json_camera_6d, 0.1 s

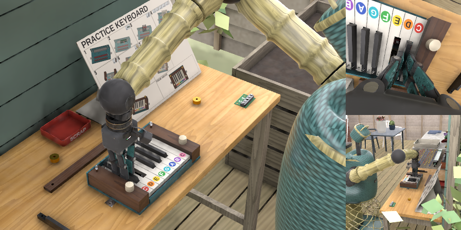R -131 139 1449, 1 79 61, -60 49 -63, 10. Camera 1049, 0 -79 -61
{"arm": {"position": [-0.131, 0.139, 1.449], "rotation": [0.801, 0.361, -0.477, -0.598, 0.492, -0.632], "gripper": 0.010}}

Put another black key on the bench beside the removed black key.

{"arm": {"position": [-0.131, 0.133, 1.443], "rotation": [0.801, 0.362, -0.477, -0.598, 0.492, -0.632], "gripper": 0.000}}
